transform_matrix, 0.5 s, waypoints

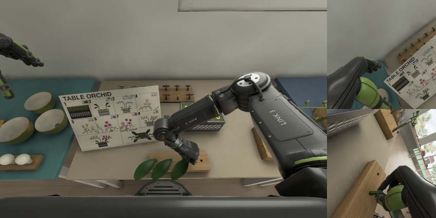R 256 -106 73, -36 -3 -93, 2 -100 3, 0, tips 16 39 123, 16 57 125, 6 44 72, -10 40 64, -21 39 57. L 355 354 459, 0 0 -100, -100 0 0, 96, tips 15 12 123, 21 -106 124, 4 -106 125, -13 -107 122, -28 -104 102. Base. Head 0 54. Camera 95 2 684, 58 0 -81, 0 -100 0
right matrix: 0.934 0.016 -0.358 0.256 0.005 -0.999 -0.032 -0.106 -0.358 0.028 -0.933 0.073; gripper: 0.000; thumb: 0.016 0.039 0.123; index: 0.016 0.057 0.125; middle: 0.006 0.044 0.072; ring: -0.010 0.040 0.064; little: -0.021 0.039 0.057
left matrix: 0.000 -1.000 -0.002 0.355 -1.000 0.000 -0.002 0.354 0.002 0.002 -1.000 0.459; gripper: 0.096; thumb: 0.015 0.012 0.123; index: 0.021 -0.106 0.124; middle: 0.004 -0.106 0.125; ring: -0.013 -0.107 0.122; little: -0.028 -0.104 0.102
base: 0.000 0.000 0.000
head: 0.002 0.948

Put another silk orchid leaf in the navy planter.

right matrix: 0.934 0.016 -0.358 0.255 0.006 -1.000 -0.030 -0.105 -0.358 0.026 -0.933 0.085; thumb: 0.016 0.042 0.122; index: 0.017 0.049 0.123; middle: 0.006 0.044 0.066; ring: -0.010 0.040 0.059; little: -0.021 0.040 0.054
left matrix: 0.000 -1.000 -0.002 0.355 -1.000 0.000 -0.003 0.354 0.003 0.002 -1.000 0.459
